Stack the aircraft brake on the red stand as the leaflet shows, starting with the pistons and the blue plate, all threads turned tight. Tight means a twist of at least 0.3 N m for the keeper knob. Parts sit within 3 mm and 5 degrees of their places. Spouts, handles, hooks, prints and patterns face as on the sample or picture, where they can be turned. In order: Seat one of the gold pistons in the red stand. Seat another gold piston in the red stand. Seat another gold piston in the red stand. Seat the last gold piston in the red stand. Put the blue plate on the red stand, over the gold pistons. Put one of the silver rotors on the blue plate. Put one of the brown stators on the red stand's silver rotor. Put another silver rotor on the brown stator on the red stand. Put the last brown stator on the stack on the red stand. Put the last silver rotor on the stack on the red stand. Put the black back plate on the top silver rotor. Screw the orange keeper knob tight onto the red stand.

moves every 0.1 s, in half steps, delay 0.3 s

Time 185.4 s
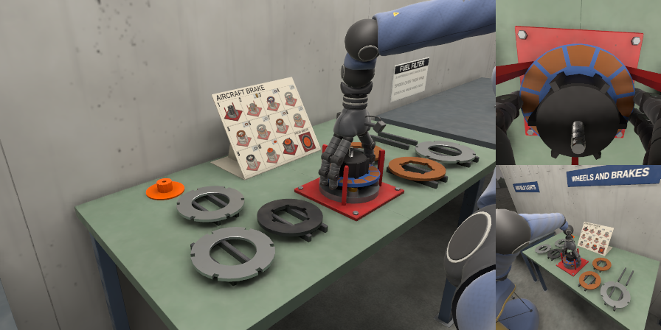C525 R559616488499600498422499437145t500414676i515582677m485582677e656502440

hold
hold
R500488498
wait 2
R501496496t500531505i500478504m500479504
Rt500510503i500493502m500493502
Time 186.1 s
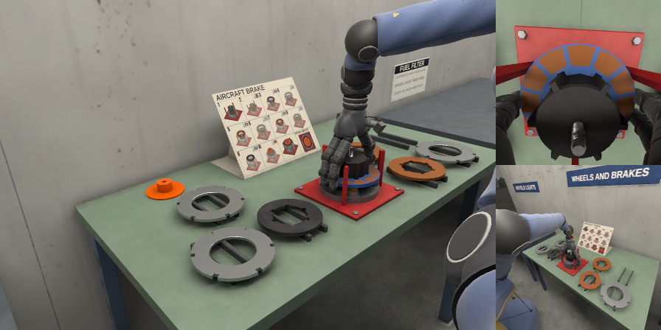C525 R559616488499600499422499437145t500414676i515582677m485582677e656502440

R500494498t500499500i500501500m500501500
Rt500498500i500502500m500502500
Rt500498500i500503500m500503500
R502490498t500497500i500504500m500504500
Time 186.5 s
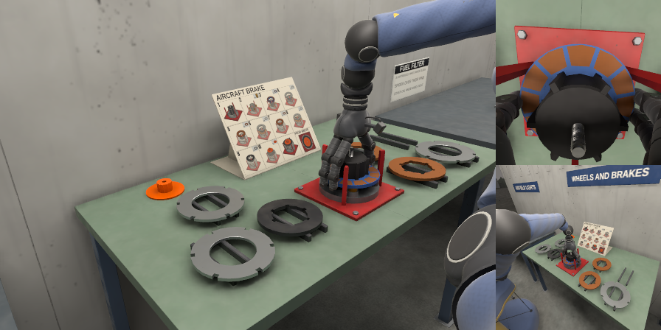C525 R559616488500600499422499437147t500413676i515583677m485583677e656502440

R502464498t500494500i500511499m500510499
R499434496t500485494i500517494m500516494
R493410495t500479487i500522487m500522487e489460463
R483404494t500476482i500523485m500523485e479454464
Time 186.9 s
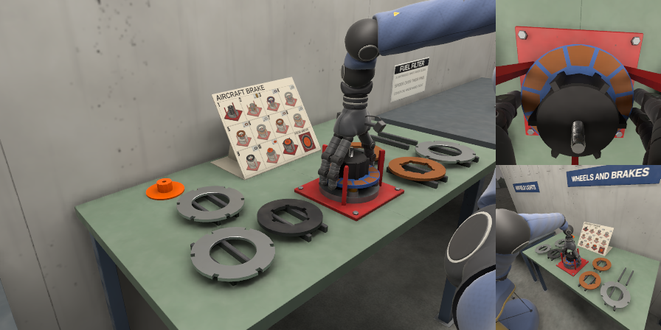C525 R559615488499600498422499437152t500409675i515587677m485588677e656502440

R454418490500500502500e464464487
R425444484498500502500t500491492e449476513
R407474482498502502500t500498498
R400496479498502502500
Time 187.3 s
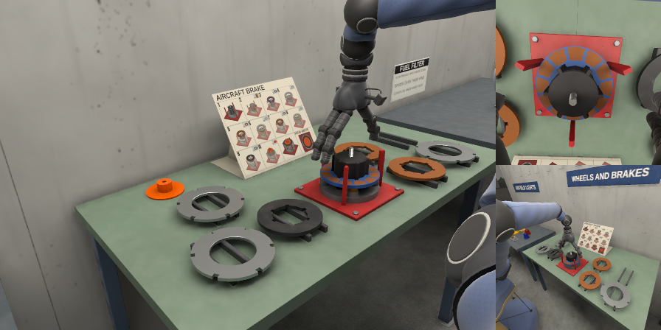C525 R556596487499600499422499437152t500386661i515612664m485612665e653494432

R398506477496502503500
R398508477496504503500
R398510477499504504500
R398510475499502504500e436532569
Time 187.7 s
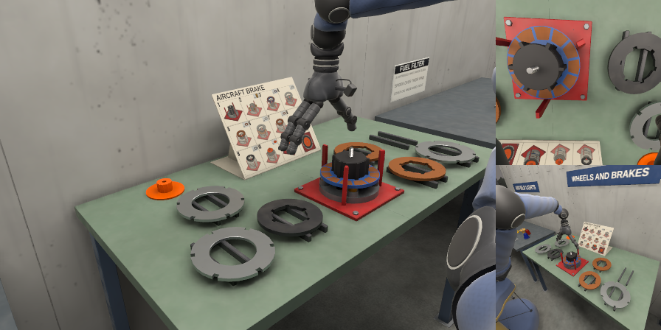C525 R536592484498600498421497438152t500381657i515618661m485617661e641489437

R398508477499502504500e434534569
R398510479497502504500e428518550
R400508477497502504500e424504532
R398508477499502504500
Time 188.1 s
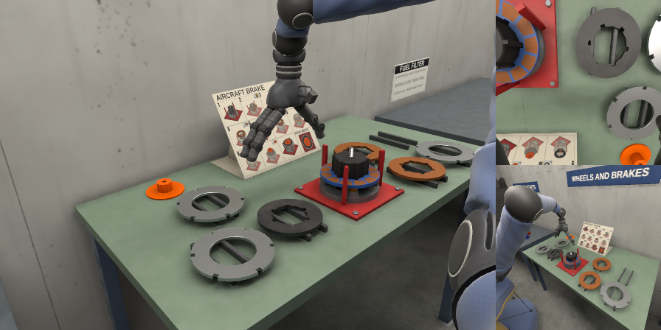C525 R513594479497600497420496440152t500381657i515618661m485617661e624491449

R400508477499502504500
R400510477499502506500e423530542
R402520479499502506500e425538546
R411534481499502504500e424528534
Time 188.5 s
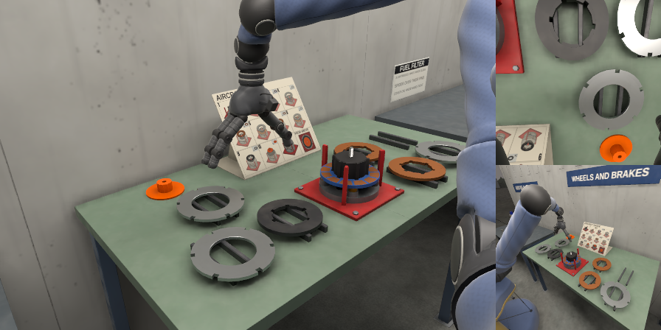C525 R491597475496600495419494442152t500381657i515618661m485617661e606491456

R429548485499502504500e437526528
R452558486499502504500
R477556493499502504500
R492544497499502504500
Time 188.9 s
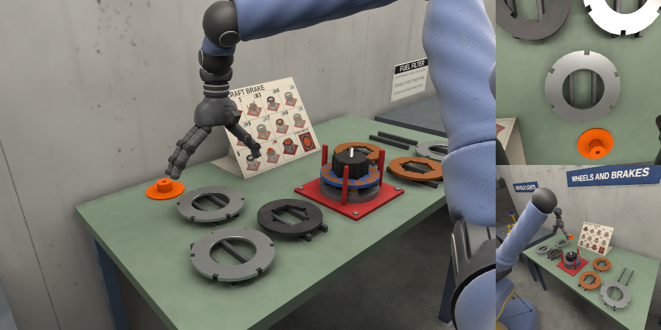C525 R471603472495600494418492443152t500381657i515618661m485618661e587494462

R498524498
R502506498
hold
hold
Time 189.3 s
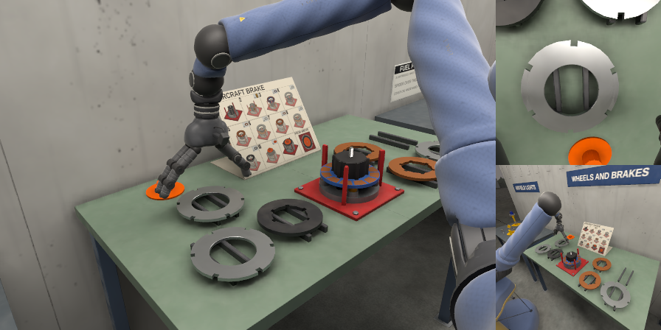C525 R466614471493600493417490445152t500381657i515618661m485618661e580500467

hold
hold
hold
R502498500
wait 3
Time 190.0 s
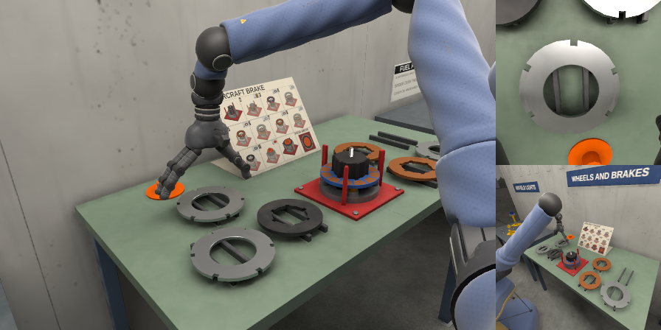C525 R466615471492599493417490444152t500381657i515618661m485618661e581500468

R502520498
R501542496502498500500
R497548496
R493536493
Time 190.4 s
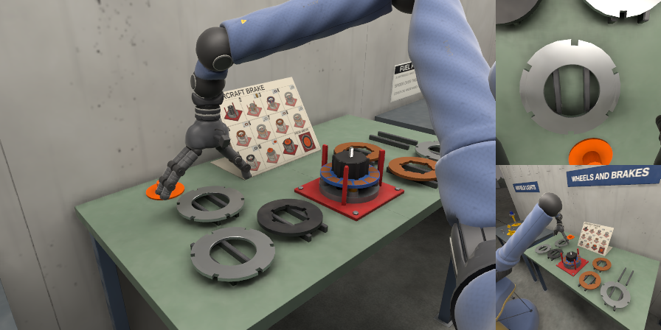C525 R466615471492599493417490444152t500381657i515618661m485618661e581501468

R495526491
R497516492
R497508496500500502500
hold
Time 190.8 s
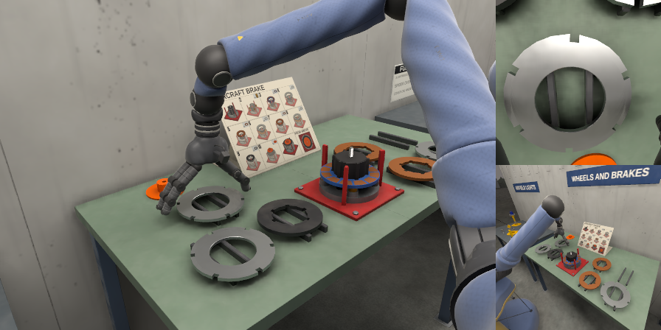C525 R465625470493600494418491444152t500381657i515618661m485618661e578504470

hold
hold
hold
Ri500493506m500493506
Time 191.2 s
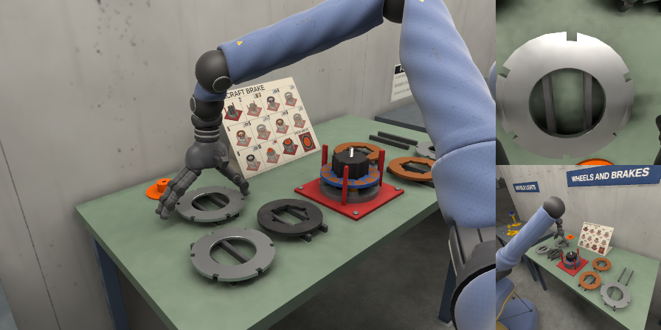C525 R464627470492599494418490444152t500381657i515618661m485618661e577505471

Ri500489509m500490508
Ri500486510m500487509
Ri500484510m500485509
Ri500483509m500485509
Ri500486508m500487508
Ri500491504m500490505
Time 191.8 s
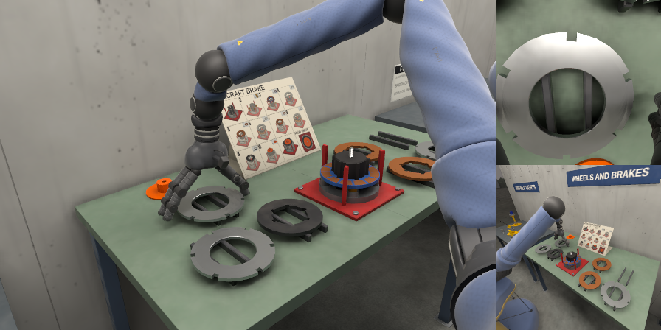C525 R464627470492599494418490444152t500381657i515609668m485609668e577505471

Ri500496502
Rm500497501
hold
hold
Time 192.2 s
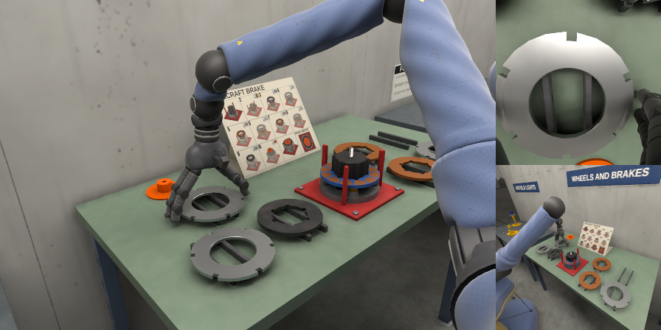C525 R464627470492599494418490444152t500381657i515593677m485595676e577505471

Rt500507506i500495500m500494500
hold
Rt500507506i500495500m500495500
Ri500496500m500495500
Rt500501500i500495500m500495500
Ri500495500m500500499
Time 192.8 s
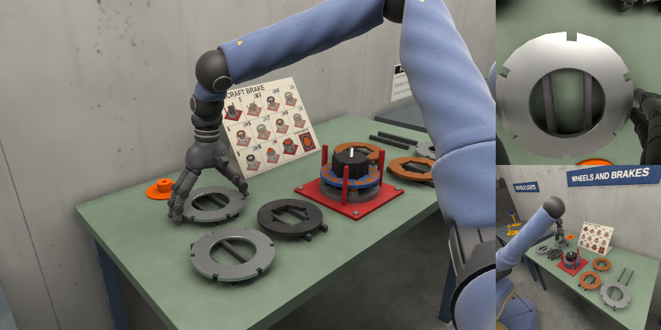C525 R464627470492599494418490444152t500384660i515588678m485587678e577505471

Rt500507505i500497501m500496501
Rt500518511i500489504m500487504
Rt500529515i500479505m500476505
Rt500531515i500475505m500474505
Rt500532515i500474504m500472504
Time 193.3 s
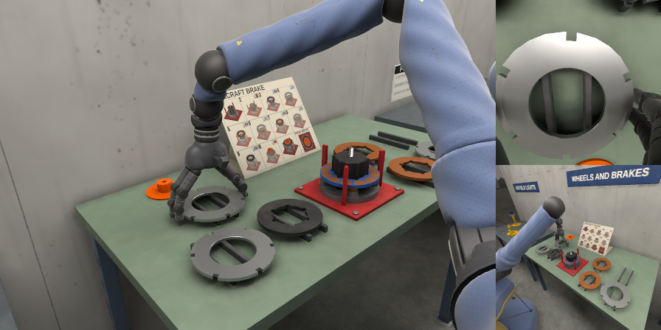C525 R464627470492600494418490444152t500387662i515582678m485583678e577505471

hold
hold
Rt500532514i500496499m500494500
Ri500489502m500488502
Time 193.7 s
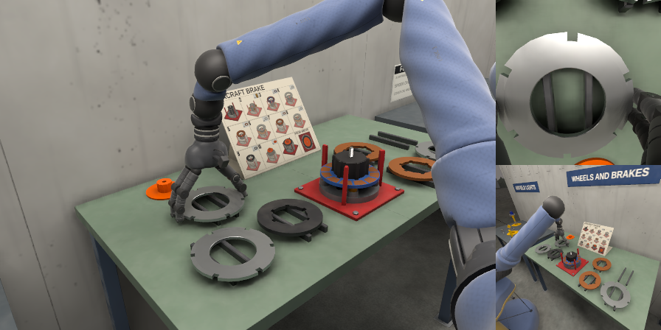C525 R464627470493600494418491444152t500389664i515581679m485581679e577505471

Rt500531514m500486502
Rt500526512i500482504m500480504
Rt500524511m500480504
Ri500482504m500481504
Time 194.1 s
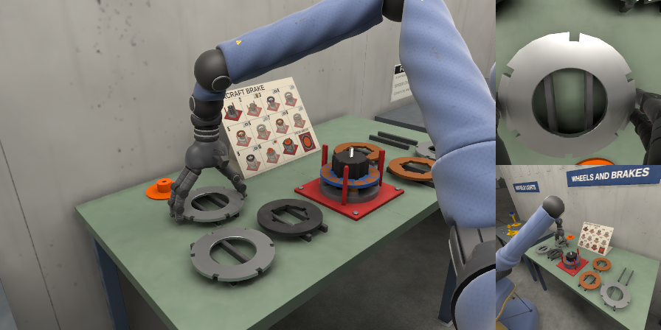C525 R465627470493600495418491444152t500393666i515585677m485585677e576505471

Ri500483504m500482504
hold
hold
Rt500529513i500487504m500486504
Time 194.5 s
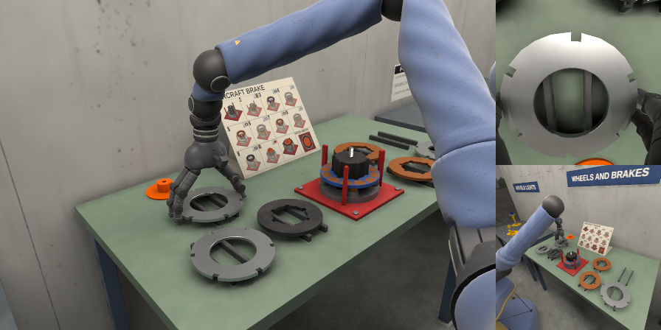C525 R464627470493600495418492444152t500393667i515586676m485586676e576504471

Rt500540515i500477505m500477505
Rt500550516i500468506m500467506
Ri500466506m500465506
hold
Rt500547514
Ri500490502m500489502
Ri500486503m500484504
Ri500484504m500482504
Rt500540512i500477507m500476507
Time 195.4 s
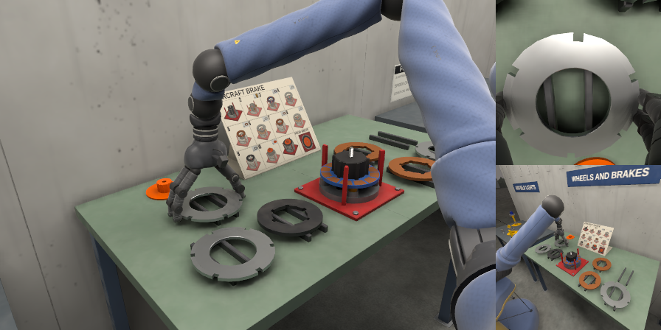C525 R464627470494600495418492444152t500396669i515588676m485587676e576504470

Ri500477507m500476507
Rt500538511i500478506m500477506
hold
hold
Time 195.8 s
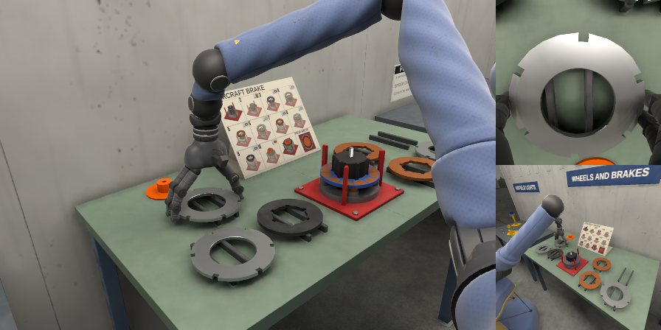C525 R465627470494600495418492444152t500402672i515594673m485594673e575504470

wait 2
R499496496
R499492496
R499490496
R499486496
R499482496
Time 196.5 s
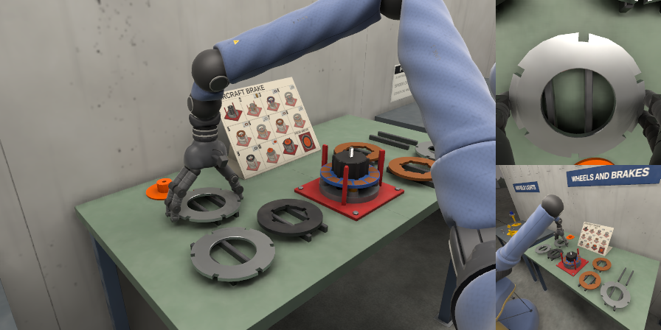C525 R465627470494600496418493443152t500403672i515594673m485594672e575503470

R502480498
R502482498
hold
hold
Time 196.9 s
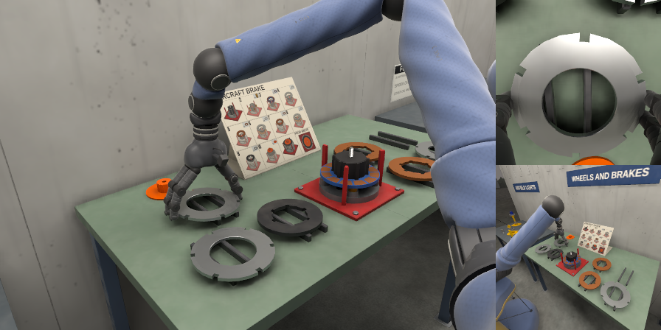C525 R464626470493600494418491444152t500404673i515596672m485596672e577504470

hold
R502478498
R502466498
R504458497
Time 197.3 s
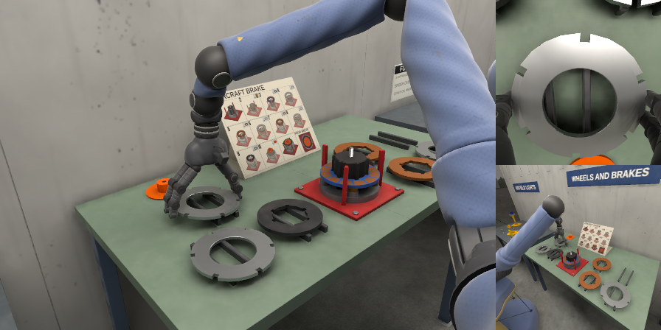C525 R464625470492600494418490444152t500405673i515596672m485596672e578504471

R508450499
R514452502
R523456503
R535462504502498498500
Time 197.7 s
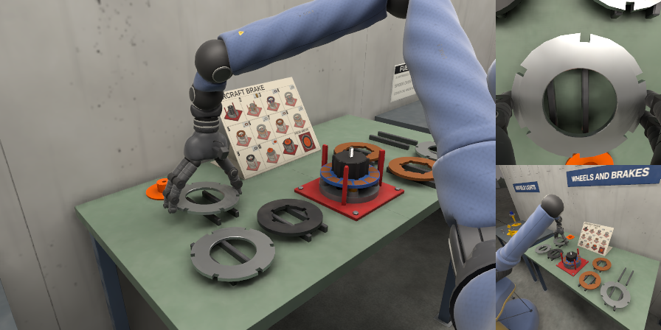C525 R465620470492599494418490444152t500405673i515596672m485596672e579502469

R545460506
R556462509
R566464513500498498500
R575464514
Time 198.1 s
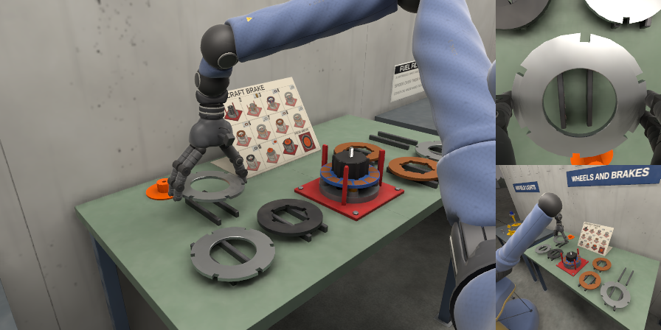C525 R468614470492599494418490444152t500405673i515596672m485596672e585500467

R583464515501498496500
R593464518
R599460519503498496500
R601460519e580484461
